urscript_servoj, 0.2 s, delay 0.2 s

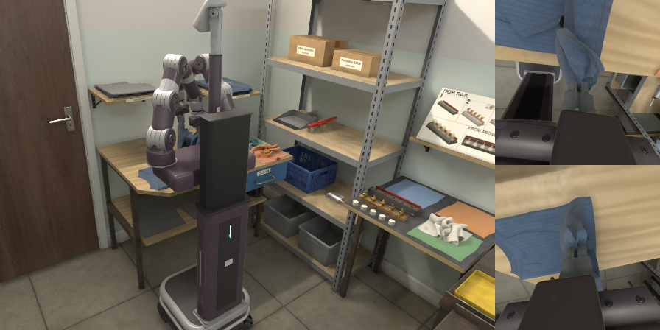R joints -10 33 -5 105 -7 49 15, 468 -139 1048, 0 -10 -100, 0 -100 10, 3. L joints -55 20 4 115 10 32 47, 265 -143 1049, 1 -18 -98, -1 -98 18, 4. Torso joints 749. Base. Camera -1248 815 1744, 69 -59 -43, -63 -78 6
servoj([-0.1789, 0.5777, -0.0951, 1.8350, -0.1295, 0.8468, 0.2664]) # right
rq_move(246) # right
servoj([-0.9655, 0.3483, 0.0748, 2.0086, 0.1729, 0.5635, 0.8205]) # left
rq_move(245) # left
set_torso([0.749])
set_base([0.000, 0.000, 0.0000])

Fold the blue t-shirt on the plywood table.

servoj([-0.1721, 0.5763, -0.0961, 1.8333, -0.1351, 0.8523, 0.2636]) # right
rq_move(255) # right
servoj([-0.9691, 0.3507, 0.0731, 2.0011, 0.1788, 0.5669, 0.8182]) # left
rq_move(239) # left
set_base([0.000, 0.000, -0.0002])
